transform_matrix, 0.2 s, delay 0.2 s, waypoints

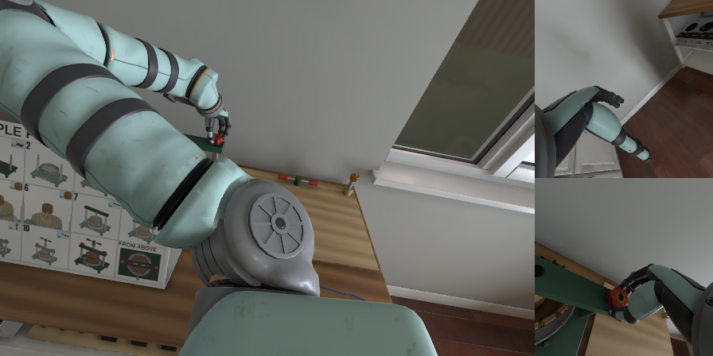R 227 -655 1006, 1 -1 -100, -35 -93 0, 28, tips 12 19 104, 18 60 105, 4 59 105. L 395 397 1073, 0 0 -100, -100 0 0, 81, tips 13 10 103, 18 -89 104, 3 -89 105. Base. Head -85 38. Camera 86 -86 1344, -3 -79 -62, -98 -9 17
right matrix: 0.935 -0.355 0.010 0.227 -0.355 -0.935 -0.006 -0.655 0.011 0.002 -1.000 1.006; gripper: 0.028; thumb: 0.012 0.019 0.104; index: 0.018 0.060 0.105; middle: 0.004 0.059 0.105
left matrix: -0.001 -1.000 -0.003 0.395 -1.000 0.001 -0.001 0.397 0.001 0.003 -1.000 1.073; gripper: 0.081; thumb: 0.013 0.010 0.103; index: 0.018 -0.089 0.104; middle: 0.003 -0.089 0.105
base: 0.000 0.000 0.000
head: -1.483 0.663

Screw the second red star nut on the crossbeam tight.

right matrix: 0.414 -0.910 -0.008 0.228 -0.910 -0.414 -0.002 -0.655 -0.001 0.008 -1.000 1.007; gripper: 0.014; thumb: 0.015 0.037 0.099; index: 0.017 0.048 0.102; middle: 0.004 0.053 0.103
left matrix: -0.001 -1.000 -0.001 0.395 -1.000 0.001 -0.001 0.397 0.001 0.001 -1.000 1.072
base: -0.001 0.000 0.000
head: -1.467 0.662
